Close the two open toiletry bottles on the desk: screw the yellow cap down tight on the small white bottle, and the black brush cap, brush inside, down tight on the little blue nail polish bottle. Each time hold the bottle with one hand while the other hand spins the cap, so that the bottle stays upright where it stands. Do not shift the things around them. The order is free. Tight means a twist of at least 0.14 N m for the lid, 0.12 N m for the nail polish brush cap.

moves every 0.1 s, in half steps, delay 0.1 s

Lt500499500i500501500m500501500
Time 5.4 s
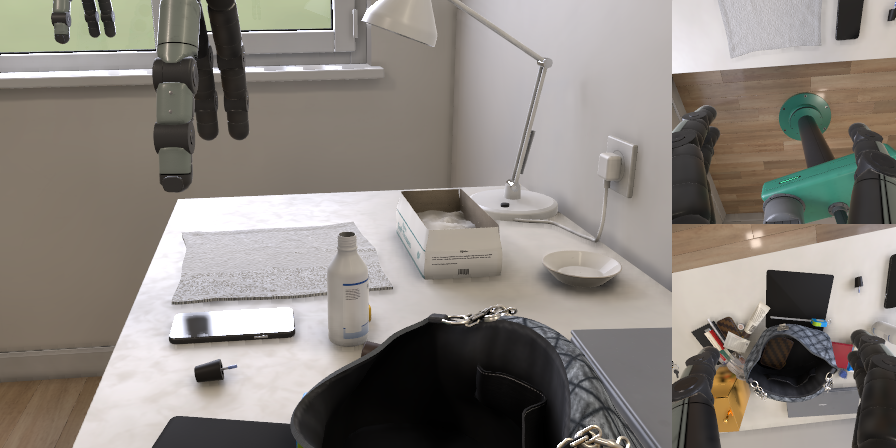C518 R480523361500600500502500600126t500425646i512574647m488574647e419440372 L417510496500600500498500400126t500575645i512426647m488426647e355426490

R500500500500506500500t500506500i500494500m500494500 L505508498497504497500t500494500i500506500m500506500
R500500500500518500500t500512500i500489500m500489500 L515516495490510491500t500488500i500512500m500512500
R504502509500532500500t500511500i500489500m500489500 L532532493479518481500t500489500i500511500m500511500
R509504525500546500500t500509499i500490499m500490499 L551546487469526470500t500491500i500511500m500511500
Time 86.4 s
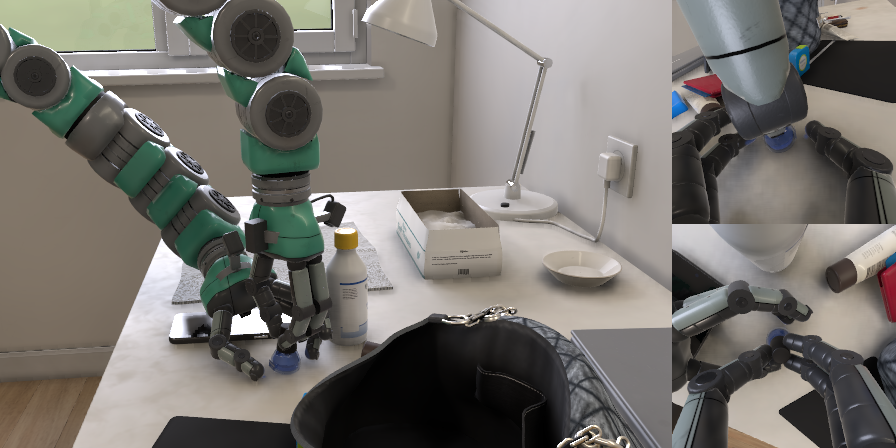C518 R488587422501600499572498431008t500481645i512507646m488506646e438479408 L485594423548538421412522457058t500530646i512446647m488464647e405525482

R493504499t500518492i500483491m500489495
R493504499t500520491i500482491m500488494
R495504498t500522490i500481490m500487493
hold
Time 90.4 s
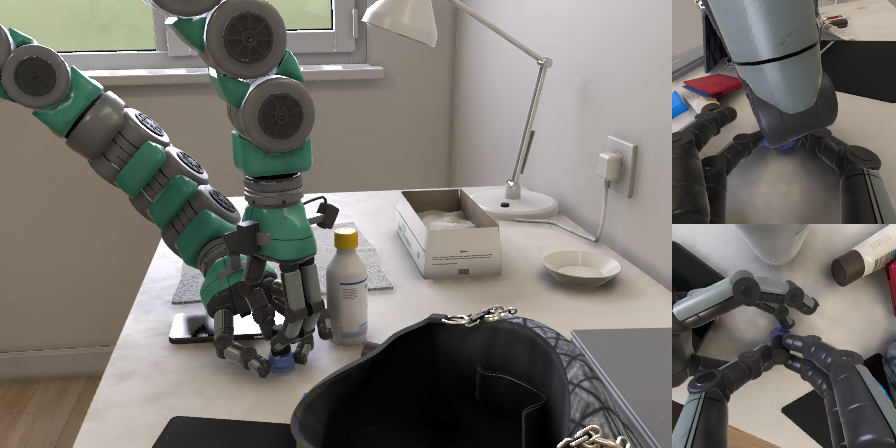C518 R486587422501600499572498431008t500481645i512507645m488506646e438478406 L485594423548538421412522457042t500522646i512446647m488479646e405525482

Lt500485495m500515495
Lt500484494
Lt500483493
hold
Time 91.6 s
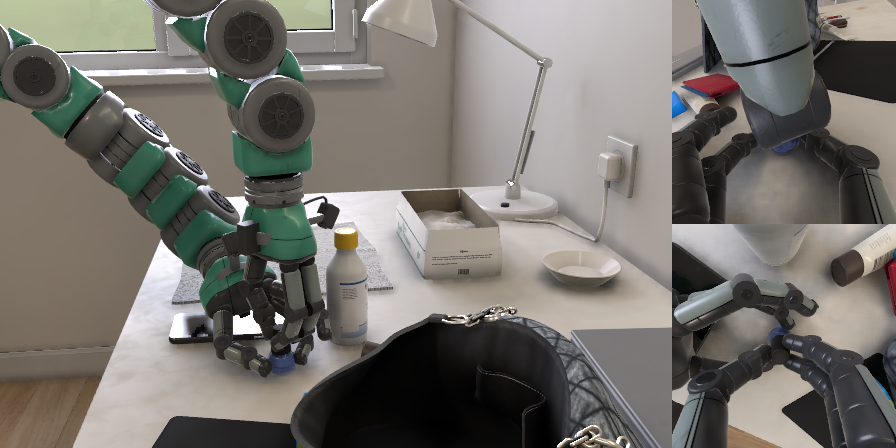C518 R486587422501600499569499427008t500481645i512507645m488506646e438478407 L485595423548538421412522457040t500519645i512446647m488477646e405525482

R501504497500528500500
R501504497500530500500
R499504498500532500500t500522489i500484493m500487493
R499504498501532502500
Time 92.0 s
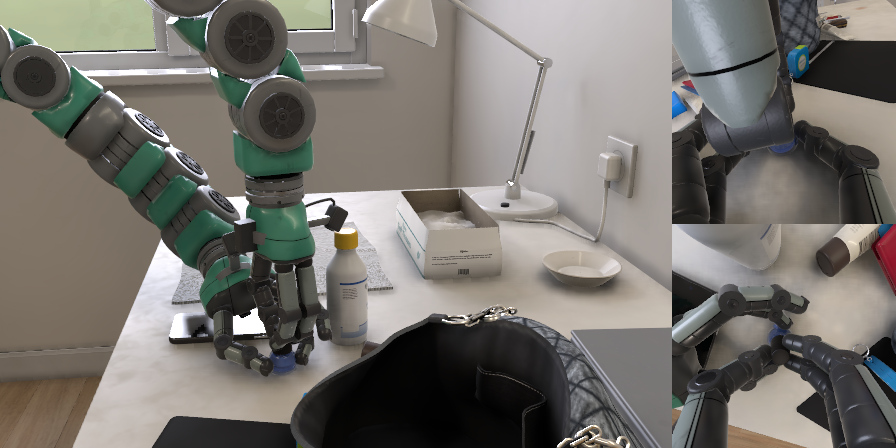C518 R486587422501600499553499415008t500481645i512507645m488506646e438478407 L485595423547538421412522458039t500518645i512446647m488477647e405525482

R499504498501530502500
R499504498500528500500
R499504498500526500500
hold
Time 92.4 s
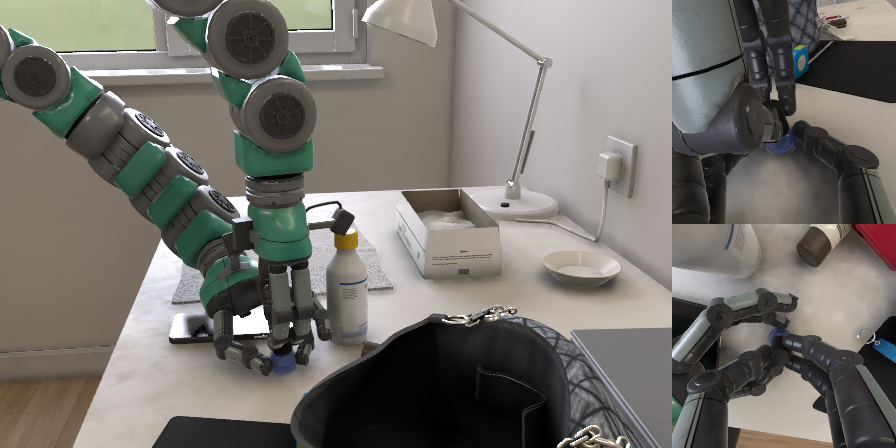C518 R486587422501600499536499407008t500482644i512507645m488506646e438478406 L485595423547538420412522458039t500517644i512446647m488476647e405525482

hold
R499504498498504501500
hold
hold
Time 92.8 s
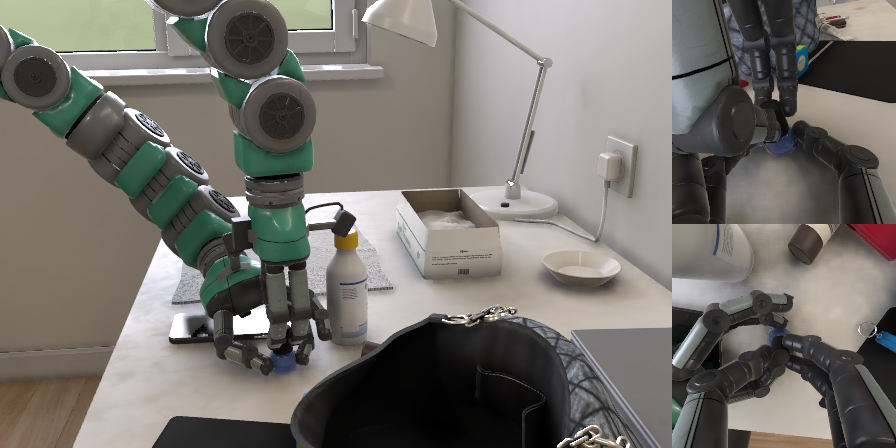C518 R486587422501600499532499405008t500481644i512507645m488506646e438478407 L485595423547538420412522458039t500517644i512446647m488476647e405525482

R499504498501512502500e497510497
R499504498501520502500
R499504498500526500500
R497504499500526500500
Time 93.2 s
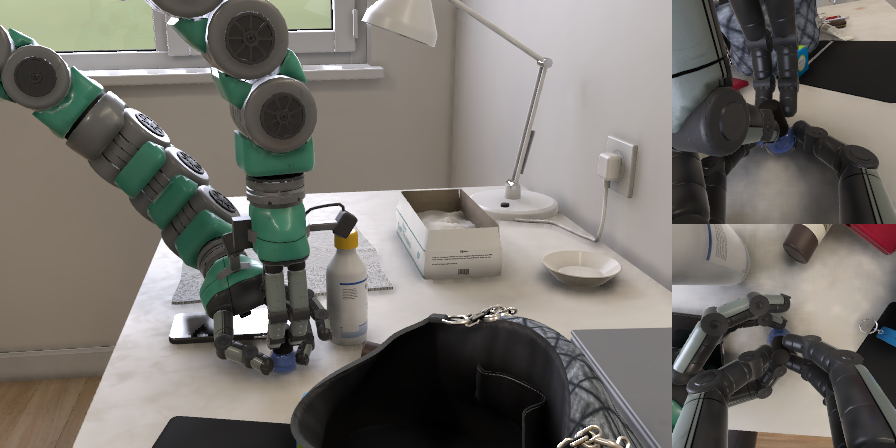C518 R486587422501600499524499403008t500481644i512507645m488506646e438479406 L485595422547538420412522458038t500516644i512446647m488476647e405525482

R499504498500526500500
R499504498499524503500
hold
hold
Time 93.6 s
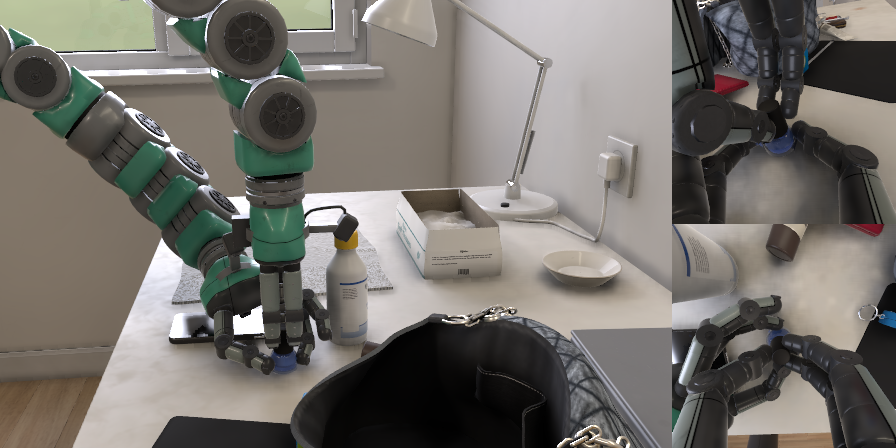C518 R486587422500600499509499400008t500481644i512506645m488506646e438479407 L485594423547538420412522458038t500516644i512446647m488475647e405525482

R499504498500504500500
hold
hold
R498508496
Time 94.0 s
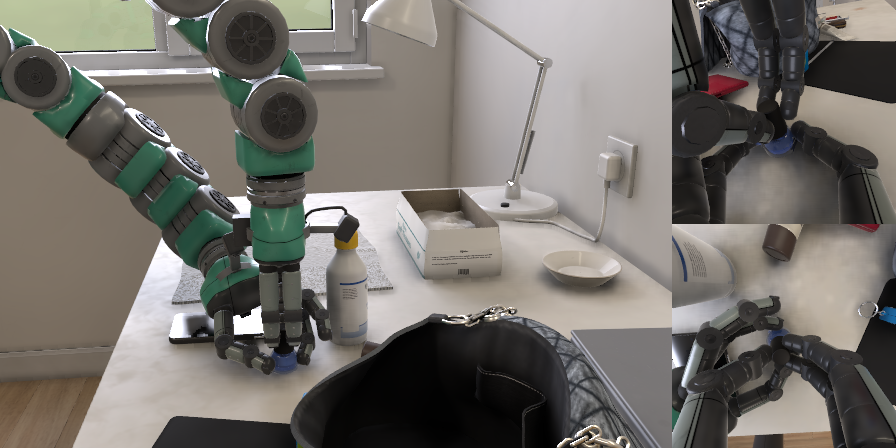C518 R486587422501600499508499400008t500481644i512506645m488506646e438479407 L485594422547538420412522458038t500516644i512446647m488475647e405525482

R497510497
R497510499500512500500
R499510498501522502500
R499510498501530502500
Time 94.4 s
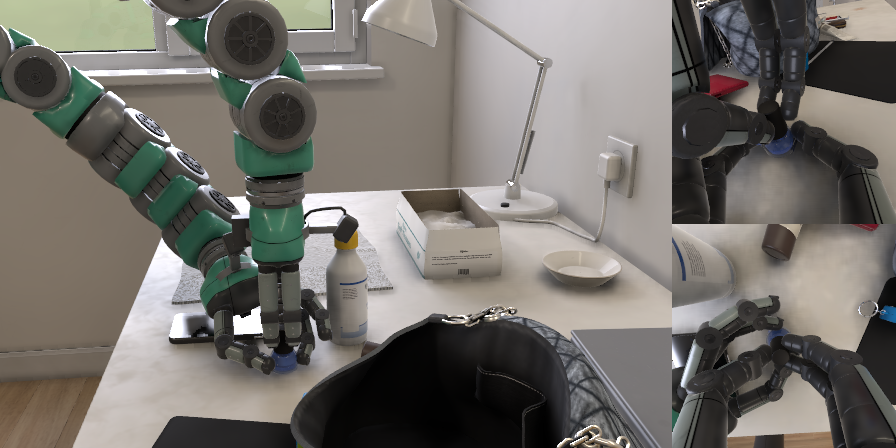C518 R486587422501600499504499400008t500481644i512506645m488506646e438479407 L485594422547538420412522458037t500515644i512446647m488475647e405525482

R498510496499532503500
R498510496498530501500
R498510496500526500500
hold
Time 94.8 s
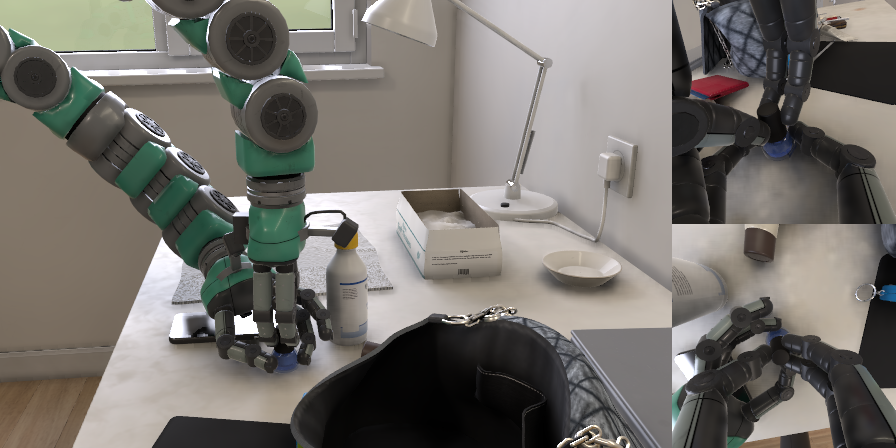C518 R486587422501600499484500401008t500481644i512506645m488506645e438479407 L485594422547537420412522458035t500512643i512446647m488475648e405525482

R498510496499508503500i500486494
hold
hold
Lt500510500m500493500
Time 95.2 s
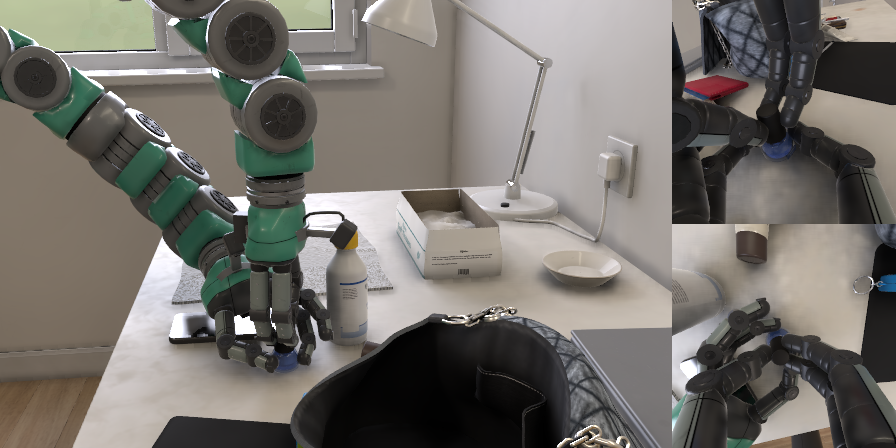C518 R486587423500600500480500402008t500481644i512506645m488506646e438479407 L485594422547537420412522458034t500512643i512446647m488475648e405525482

Lt500511499m500488500
Lt500510499m500488500
Lt500512500m500491500
Lt500506502m500498499
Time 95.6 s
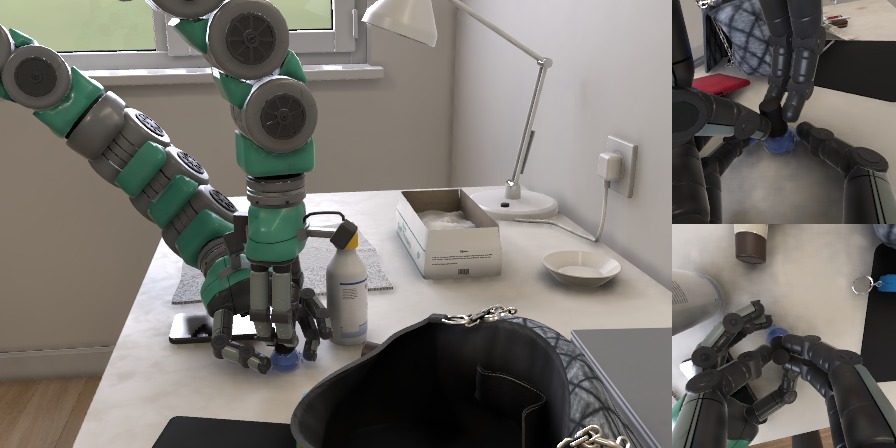C518 R486587422500600499480500402008t500481644i512506645m488506645e438480407 L485594423548538421412522458050t500523642i512446647m488465648e405525482

Lt500503503m500502499
hold
hold
hold
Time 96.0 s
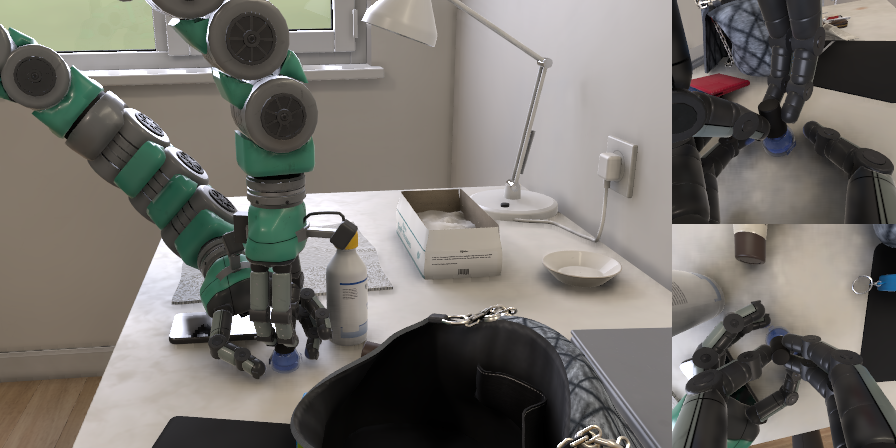C518 R486587422500600499480499402008t500481644i512506645m488506645e438480407 L485594423548538421412522457055t500528645i512446647m488465647e405525482

hold
R498506496t500512496i500492497m500493497 Lt500500501
R498502496t500499500i500499500m500499500
Ri500501500m500501500
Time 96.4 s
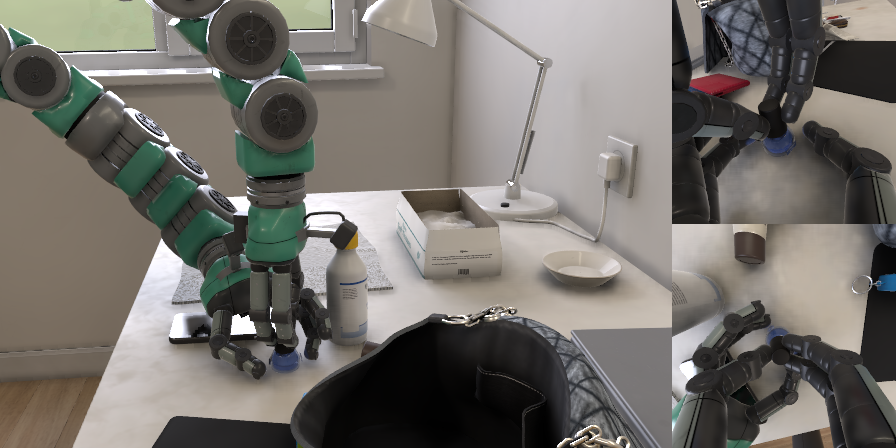C518 R486587422500600499480499402009t500481644i512507645m488506646e438479407 L485594423548538421412522457055t500528645i512446647m488465647e405525482

R497502499t500499500i500501500m500502500
Rt500499500i500502500m500503500
Rt500498500i500503500m500504500
Rt500493500i500513500m500513500
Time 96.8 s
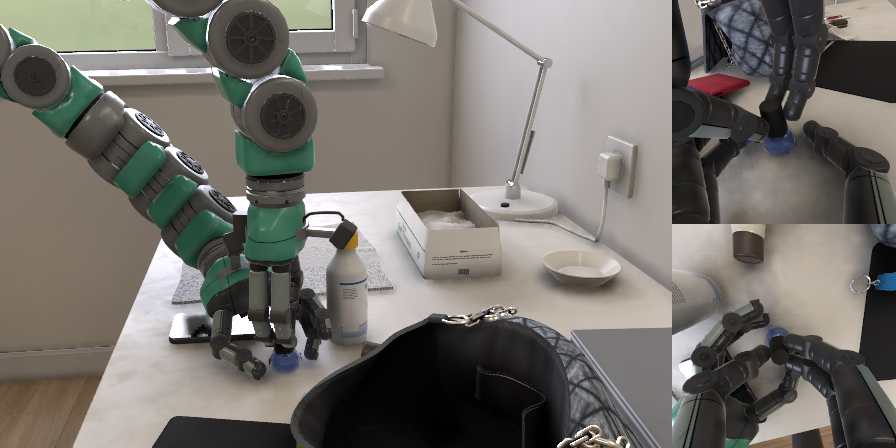C518 R486587422500600499479499402013t500478644i512508645m488508646e438479407 L485595423548538421412522457055t500528646i512446647m488465647e405525482

Rt500492501i500516501m500514501
Rt500494501i500511501
Rt500499501
Rt500502500
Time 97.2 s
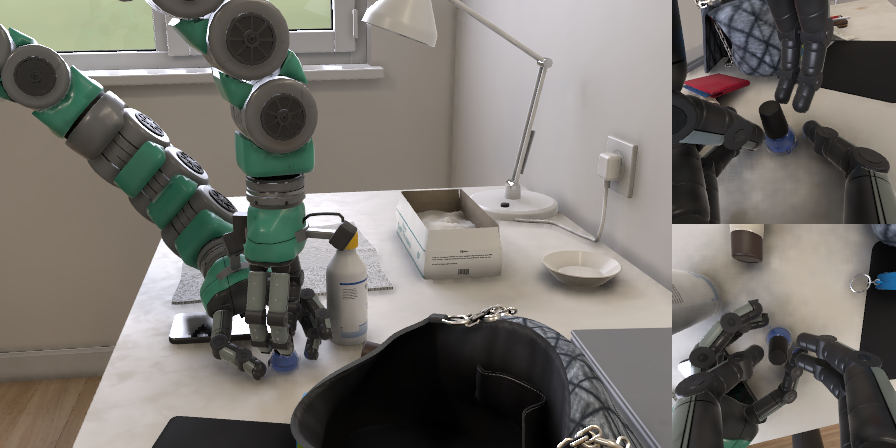C518 R486587422500600499479499402034t500470645i512522646m488521646e438480407 L485595423548538421412522457055t500528646i512446647m488465647e405525482

Rt500504500
Rt500504500m500501500
Rt500504500
hold
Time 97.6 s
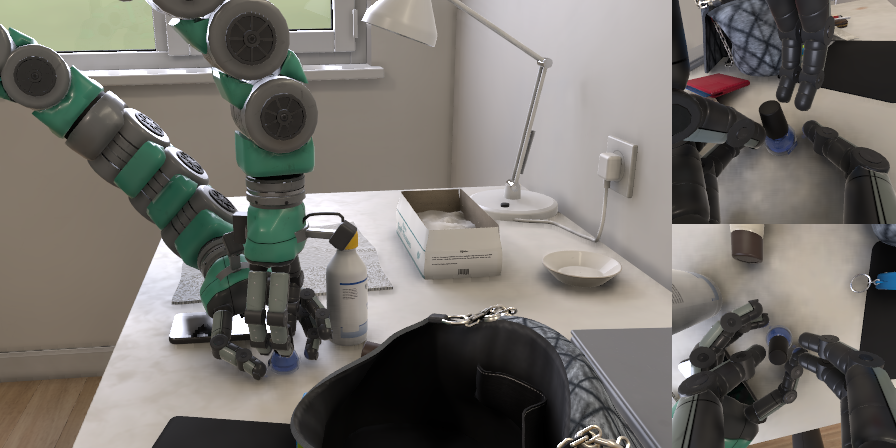C518 R486587422500600499479499402031t500474645i512523646m488522647e438480407 L485595423548538421412522457055t500528646i512446647m488465647e405525482

hold
R500484500t500498500i500503500m500502500 L493488510
R500466500499500498500 L487476521
R498452501499498492500i500502500 L483468531
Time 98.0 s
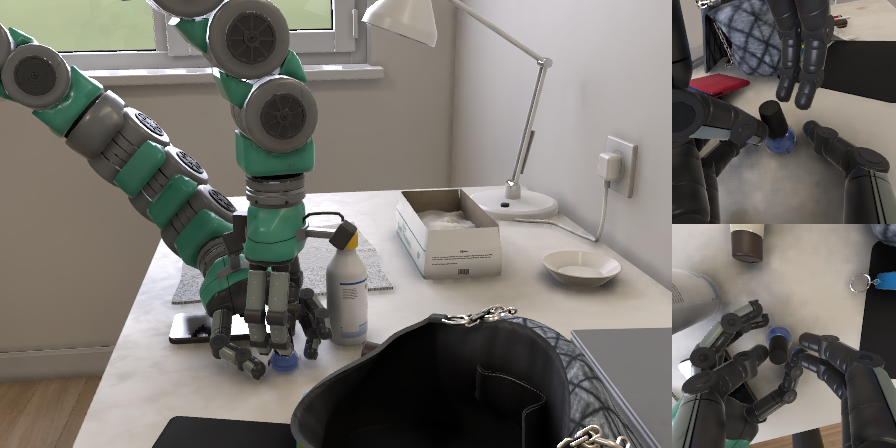C518 R486585422500600499479499402032t500475645i512524646m488524647e437477406 L484593424548538421412522457055t500528646i512446647m488465647e404522485

R496450502495494483500 L485468539
R497466503491492474500e462460488 L493470549
R496486506487490466500 L502472554
R496494511486488463500 L504476555
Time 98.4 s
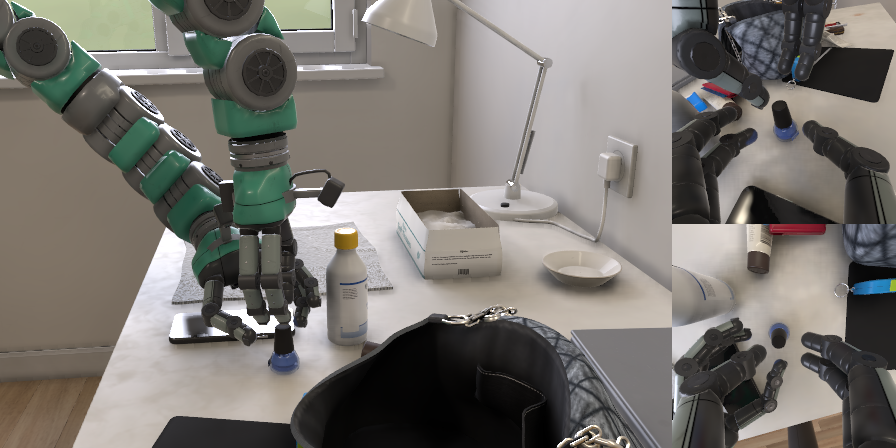C518 R486577422514599494483496402034t500474645i512525646m488525647e430469405 L482586433548538421412522457055t500528646i512446647m488465647e402516494

R492500506489490470500 L505482546
R495502502493494479500 L504486533
R498500501495496483500 L501490528
R496502502494496485500 L503490527
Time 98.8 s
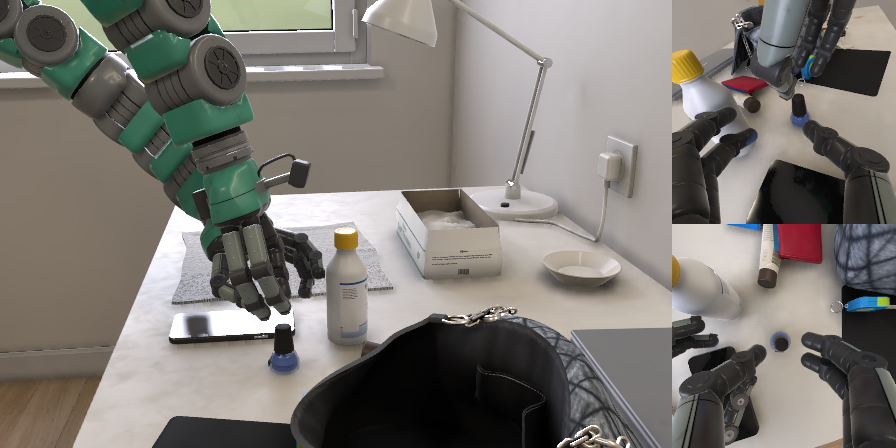C518 R485577424535593487488491401034t500474645i512525646m488525647e424463414 L483583441548538421412522457055t500528646i512446647m488465647e402514501

R497500503494496485500 L502490525
R497500503494496485500 L502488525
R494500507494494485500 L502488525
R493502503494494485500 L502488525
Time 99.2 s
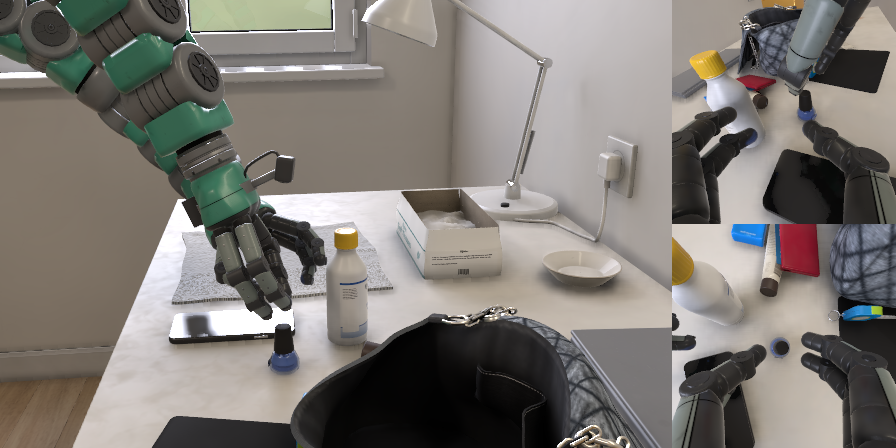C518 R484577424545588483489486402034t500474645i512525646m488525647e419463427 L483581447548538421412522457055t500528646i512446647m488465647e402513504

R495500502494496485500 L502490525
R496502500494496485500 L502490525
R498502501494496485500 L503490523
R498502501492496486500 L503490523
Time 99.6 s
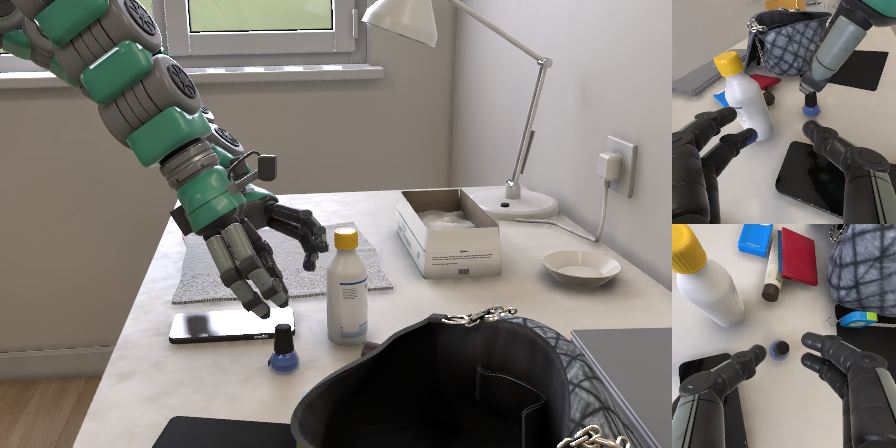C518 R484577425556581480491482402034t500474645i512525646m488525647e409469445 L484578452548538421412522457055t500528646i512446647m488465647e402511508

R499500503492498486500 L503490523
R497500503494498485500 L502490525
R497502503493496484500 L502490525
R498502501492496486500 L503490521
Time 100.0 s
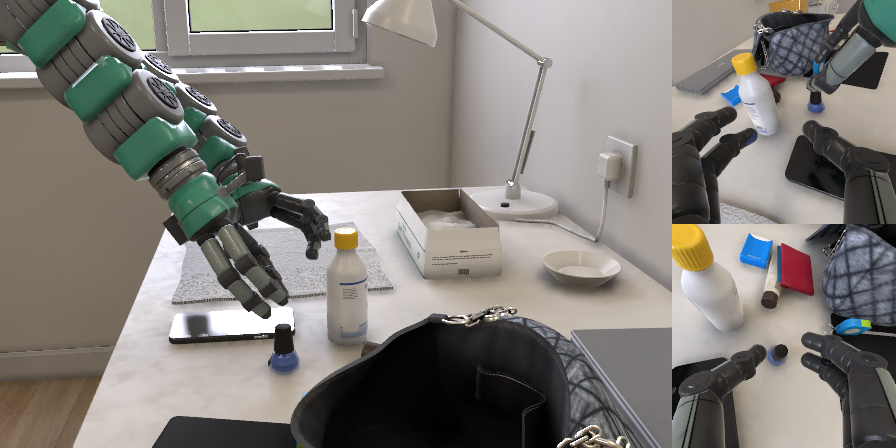C518 R484577425563574478491478403034t500474645i512525646m488525647e398480457 L485576457548538421412522457055t500528646i512446647m488465647e401510511

L500494511
R500500500
hold
hold
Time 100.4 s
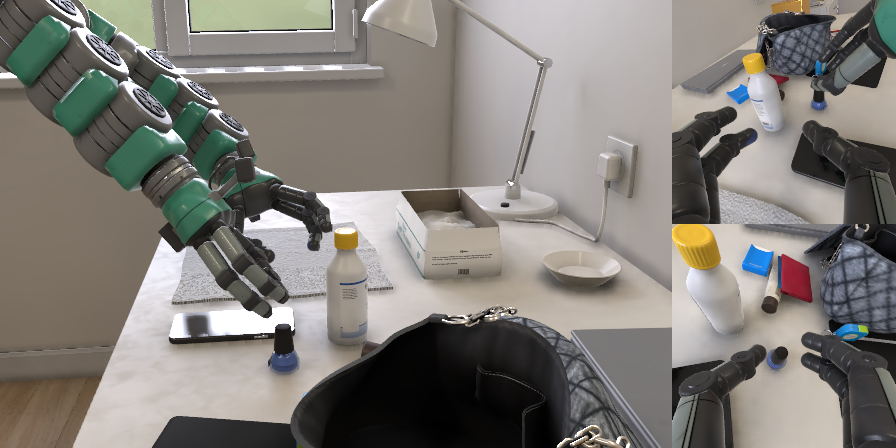C518 R483577425567571476491476403034t500474645i512525646m488525647e396483460 L485575459548538421412522457055t500528646i512446647m488465647e401510512

R505516498
R511530495
R513538494
R511534495
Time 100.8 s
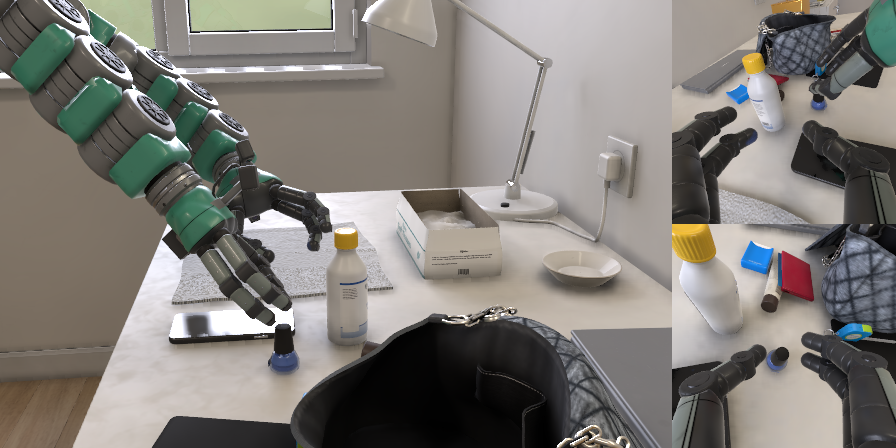C518 R485581424566571476491475403034t500474645i512525646m488525647e398488460 L485575459548538421412522457055t500528646i512446647m488465647e401510512

R507530497
R504524498500498500500
R502514499
hold
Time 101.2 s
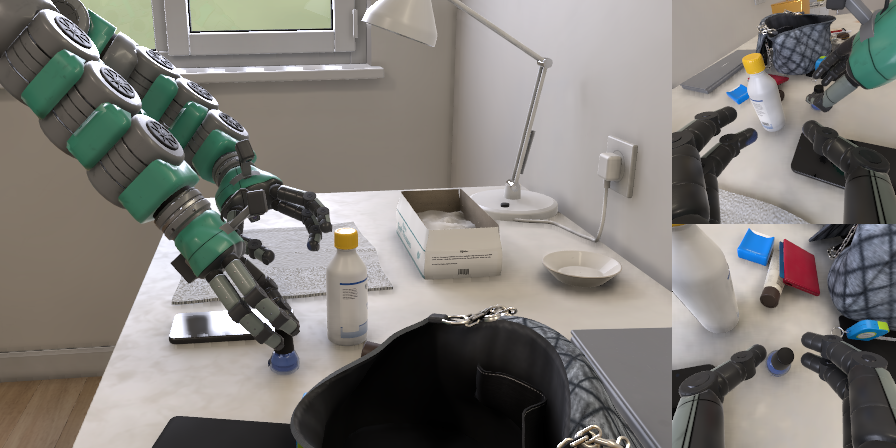C518 R486587424566571476492475403034t500474645i512525646m488525647e399494461 L485575459548538421412522457055t500528646i512446647m488465647e401510512

hold
R500500500
Rt500503500i500498500m500497500
Rt500508500i500492500m500491500
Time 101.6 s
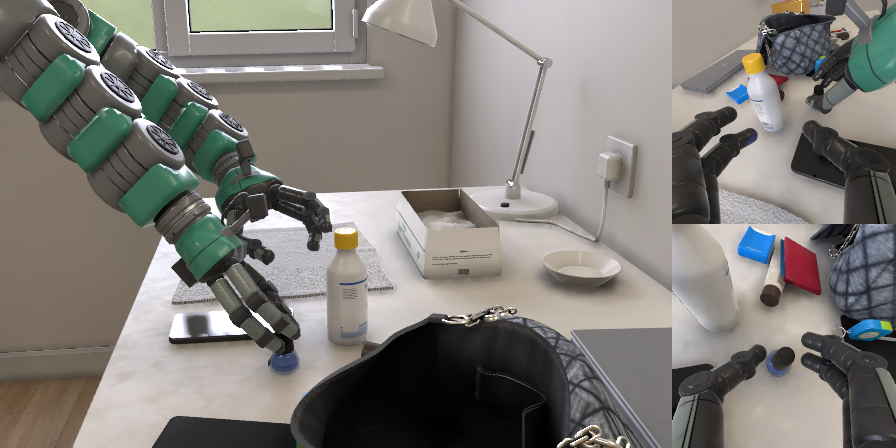C518 R486587424567571476492475403034t500474645i512525646m488525647e399494461 L485575459548538421412522457055t500528646i512446647m488465647e401510512

Rt500512500i500489500m500488500
Rt500501500i500499500m500499500
Rt500505499i500496499m500496499
Rt500501500i500496500m500499500
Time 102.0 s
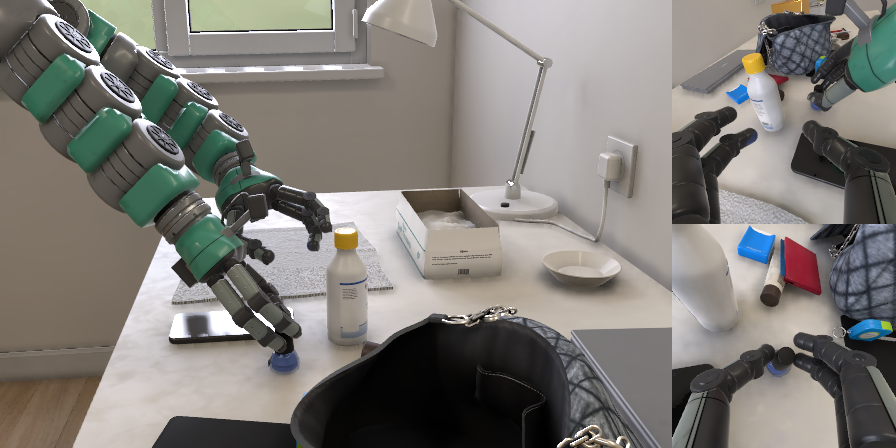C518 R486587424567571476492475403019t500481645i512518646m488517647e399494461 L485575459548538421412522457055t500528646i512446647m488465647e401510512

Rt500499500i500496500m500499500
Rt500498500i500496500m500501500
Rt500503499i500500499m500497499
Rt500508498i500498499m500495498
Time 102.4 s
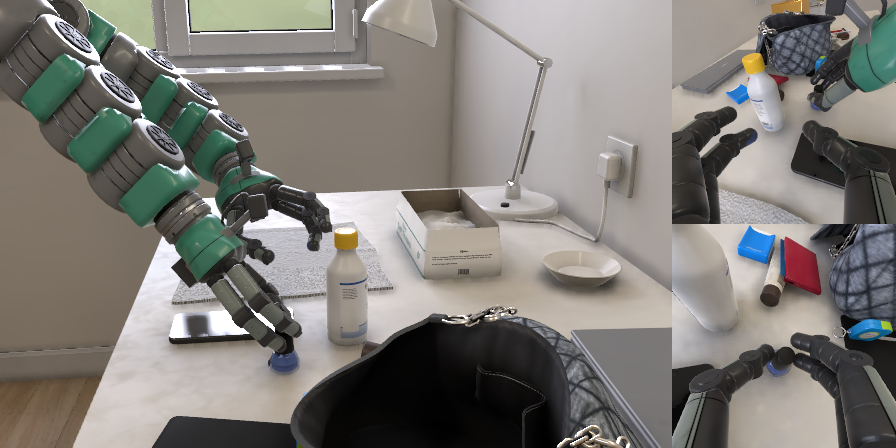C518 R486587424567571476492475403017t500481645i512514646m488516647e399494461 L485575459548538421412522457055t500528646i512446647m488465647e401510512

Rt500509498i500497499m500493498
hold
Rm500493498
Ri500498499m500491497
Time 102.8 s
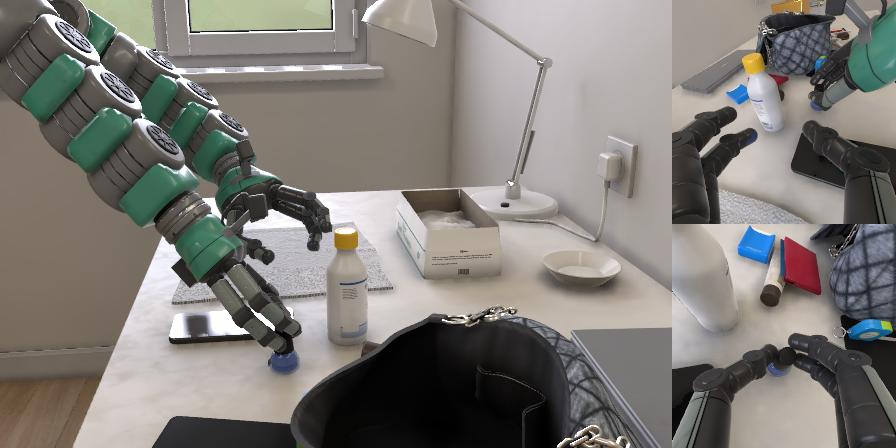C518 R486587424567571476492475403011t500485645i512512645m488516647e399494461 L485575459548538421412522457055t500528646i512446647m488465647e401510512

Rt500506498
hold
hold
R500484500
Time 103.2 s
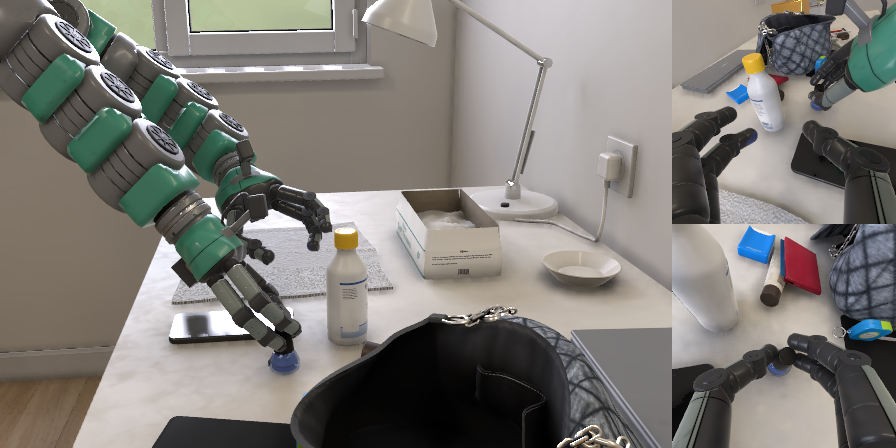C518 R486587424567571476492475403011t500485645i512511645m488515646e399494461 L485575459548538421412522457055t500528646i512446647m488465647e401510512

R497466499
R490452498
R487442495
R502426495
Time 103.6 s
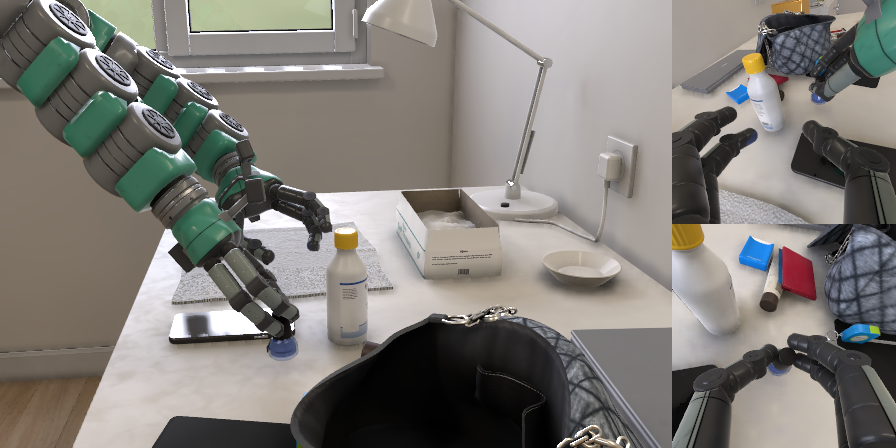C518 R485580424567571477492476403011t500485645i512511645m488515646e397484459 L485575459548538421412522457055t500528646i512446647m488465647e401510512

R524412496
R544410496500502500500e526414449
R558414492500504500500
R576432495
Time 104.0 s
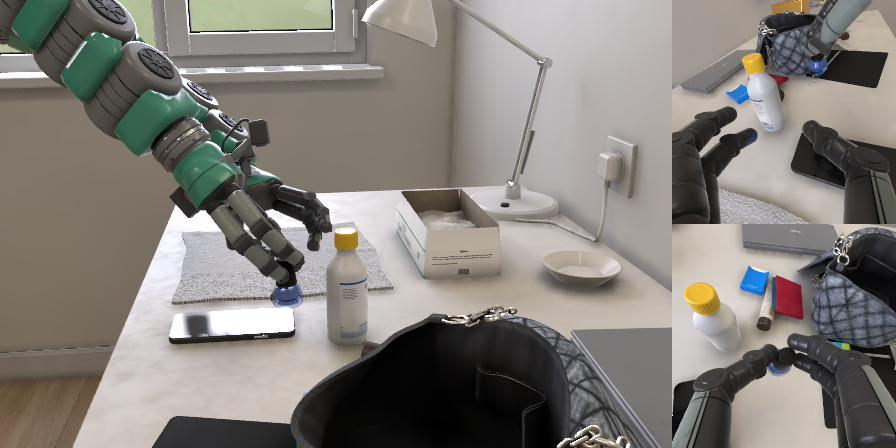C518 R492560422566571476491476403011t500485645i512511645m488515646e402467449 L485575459548538421412522457055t500528646i512446647m488465647e401510512

R592454490499504498500
R602478488
R607492490501502497500
R606502488501504497500
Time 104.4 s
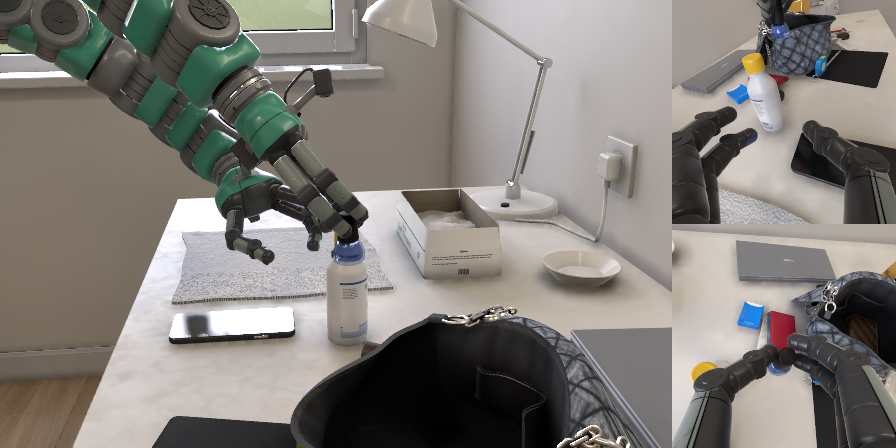C518 R510554419565572474489475404011t500485645i512511645m488515646e418465439 L485575459548538421412522457055t500528646i512446647m488465647e401510512

R605504491
R602518493498502496500
R594528491
R579550496500500496500
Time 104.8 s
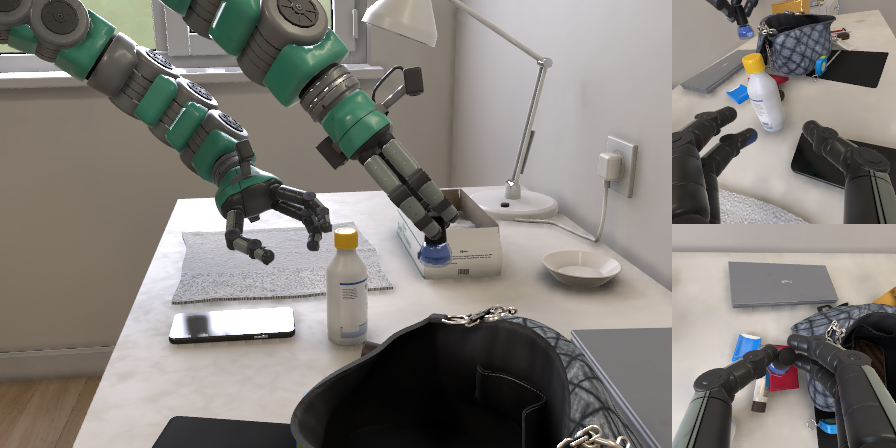C518 R531555417564572472486475404011t500485645i512511645m488515646e435474431 L485575459548538421412522457055t500528646i512446647m488465647e401510512

R562566497501502497500
R548578501e549576483
R538584501501500497500
R531578502
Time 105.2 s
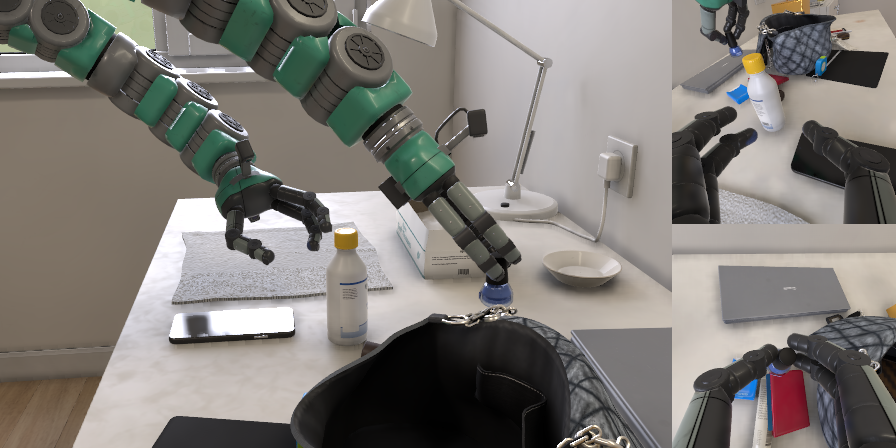C518 R544568415563571470484475405011t500485645i512511645m488515646e446489426 L485575459548538421412522457055t500528646i512446647m488465647e401510512

R528570505
R522552506
R515536509
R508516508
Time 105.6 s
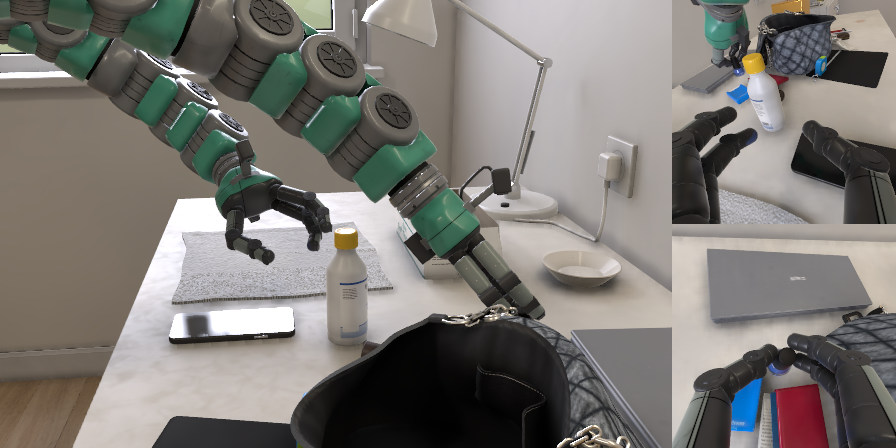C518 R549580415564571470483475405011t500485645i512511645m488515646e451500423 L485575459548538421412522457055t500528646i512446647m488465647e401510512

hold
hold
R500504500502500499500
R500502500
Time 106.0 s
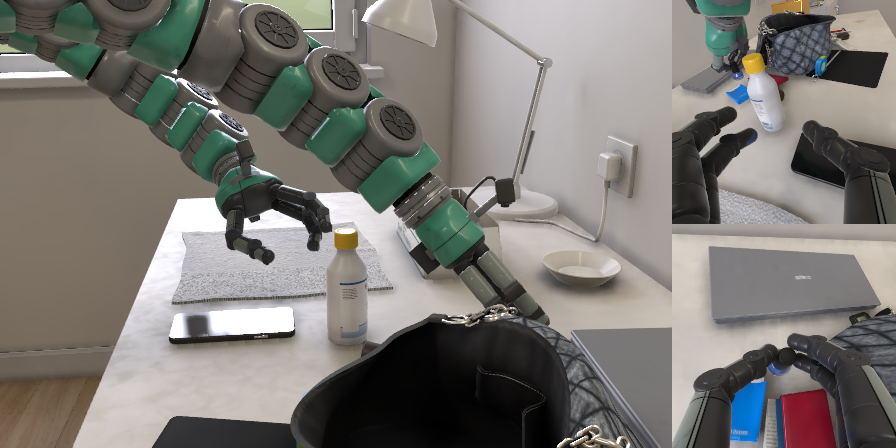C518 R550581415564571471484475404011t500485645i512511645m488515646e451501423 L485575459548538421412522457055t500528646i512446647m488465647e401510512

hold
hold
Ri500500501
R500504500
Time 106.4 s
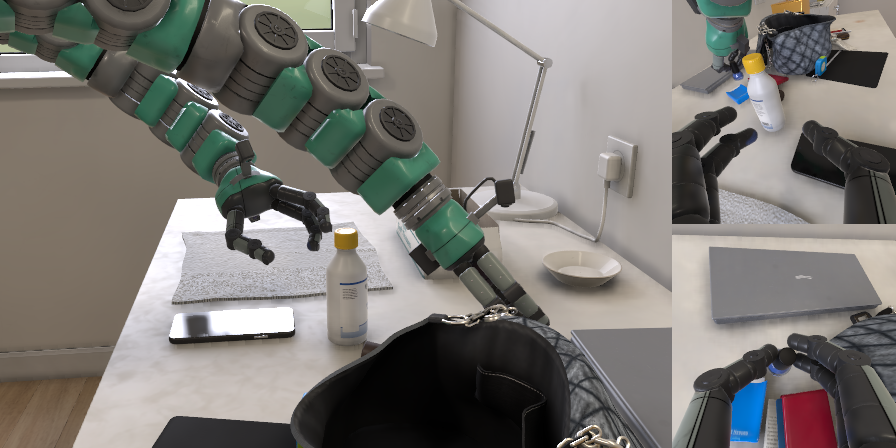C518 R550582415565571471484476404011t500485645i512511645m488515646e451501423 L485575459548538421412522457055t500528646i512446647m488465647e401510512

R500510500
R500516500i500498499
R500518500
R500520500
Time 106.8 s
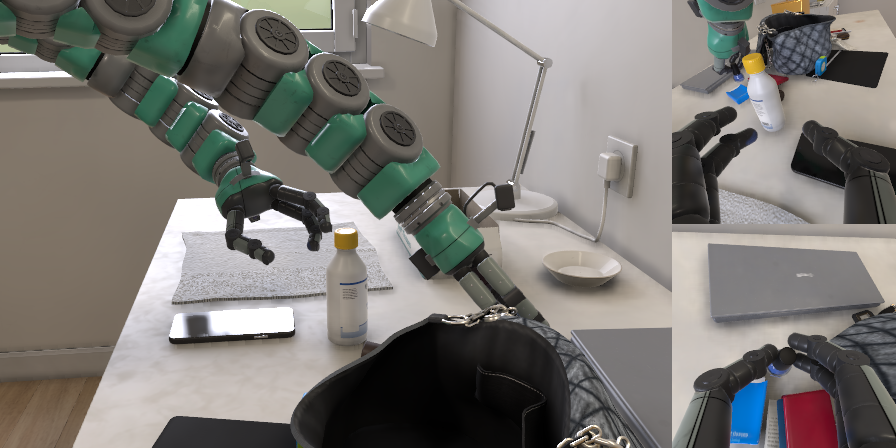C518 R550584415564571471484476404011t500485645i512511645m488515646e452503422 L485575459548538421412522457055t500528646i512446647m488465647e401510512

R500518500
R498512501
hold
hold
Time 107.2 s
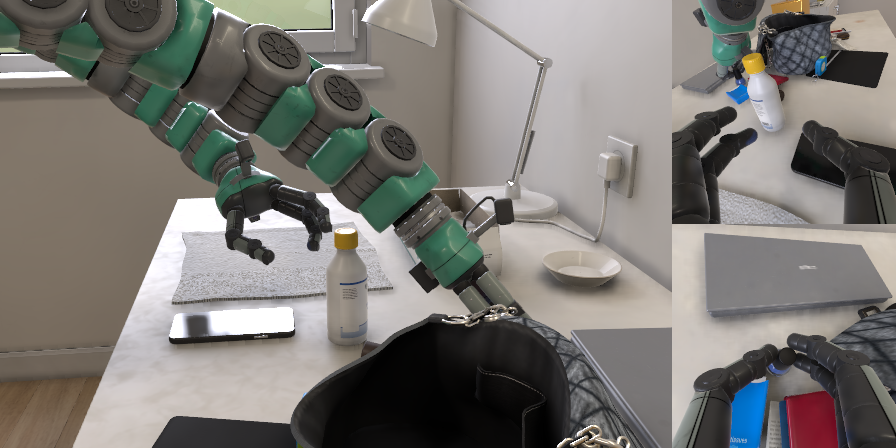C518 R550587415565571471484476404011t500485645i512511645m488515646e452505422 L485575459548538421412522457055t500528646i512446647m488465647e401510512

hold
R500502500t500503499m500496499
Rt500501500i500499500m500499500
Rt500499500i500501500m500501500
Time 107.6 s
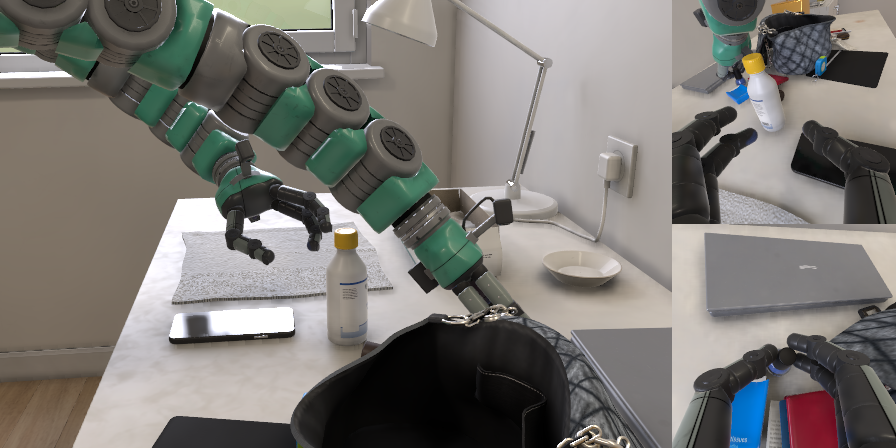C518 R550587415565571471484476404011t500485645i512511645m488516647e452505422 L485575459548538421412522457055t500528646i512446647m488465647e401510512

Rt500498500i500502500m500502500
Rt500498500i500503500m500502500
Rt500497500i500504500m500503500
Rt500491500i500510501m500507500
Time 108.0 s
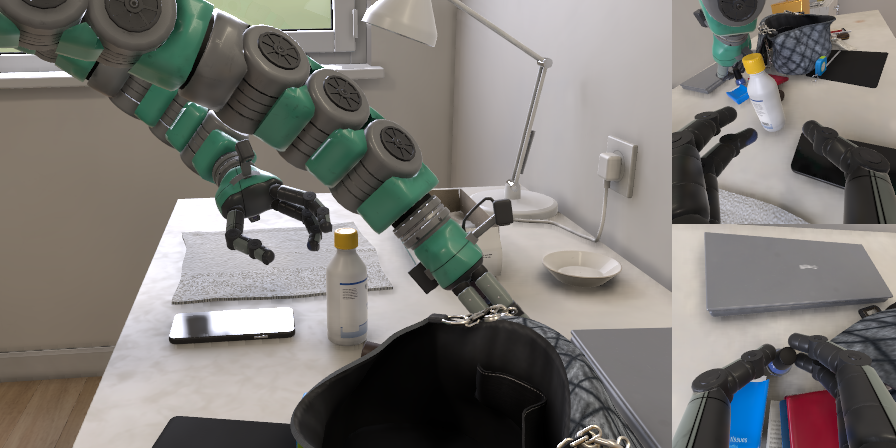C518 R550587415564571471484476404016t500483645i512513645m488518647e452505422 L485575459548538421412522457055t500528646i512446647m488465647e401510512

Ri500509501m500505500
Rt500495500i500507501
hold
Rm500501500
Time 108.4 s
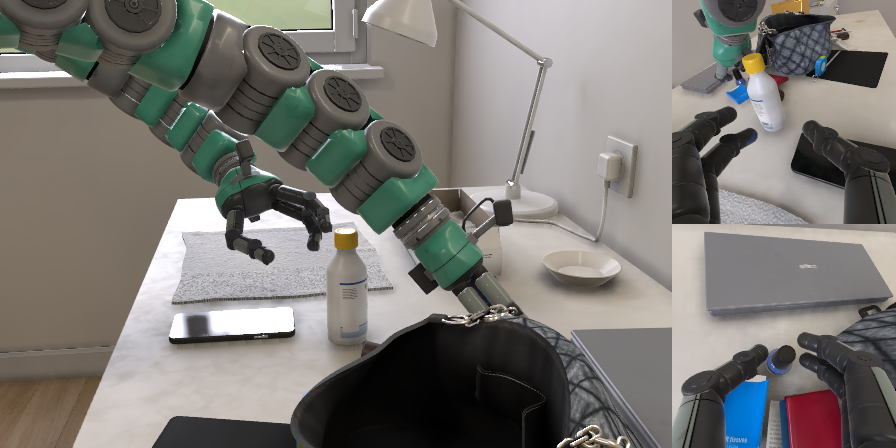C518 R550587415565571471484476404031t500475645i512522646m488523647e452505422 L485575459548538421412522457055t500528646i512446647m488465647e401510512

Ri500501500
hold
Ri500501500
hold
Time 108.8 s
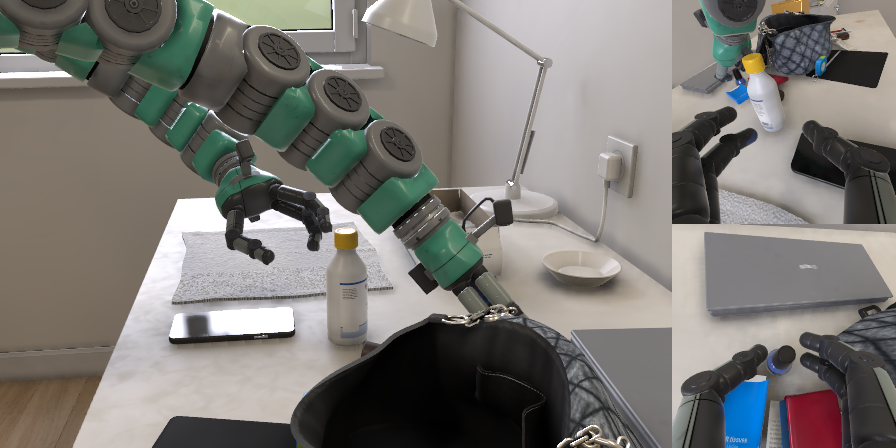C518 R550587415565571471484476404032t500475645i512523647m488524647e452505422 L485575459548538421412522457055t500528646i512446647m488465647e401510512

R498492501
R493480503
R485468506
R480460509
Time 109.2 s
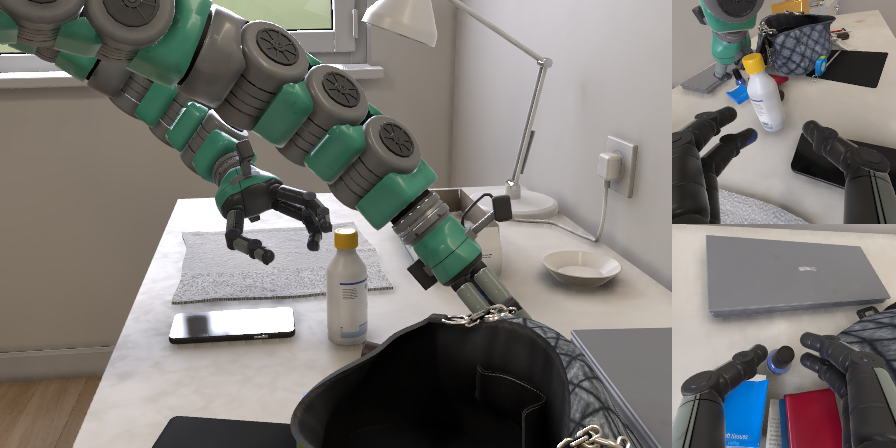C518 R549584416565571471484476404032t500475645i512524647m488524647e450501424 L485575459548538421412522457055t500528646i512446647m488465647e401510512

R478448510
R476438510
R474440511
R477440512
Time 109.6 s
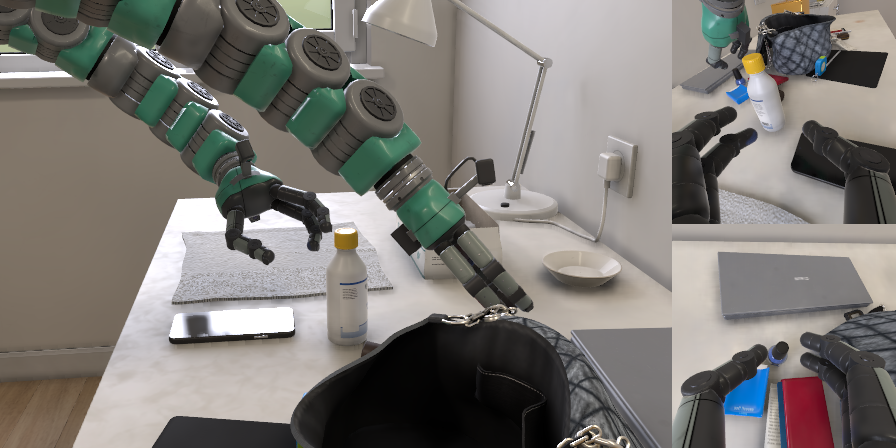C518 R544574418565571471484476404032t500475645i512524647m488524647e445490428 L485575459548538421412522458055t500528646i512446647m488465647e401510512

R482448510
R488466507
R493480503
R496490502
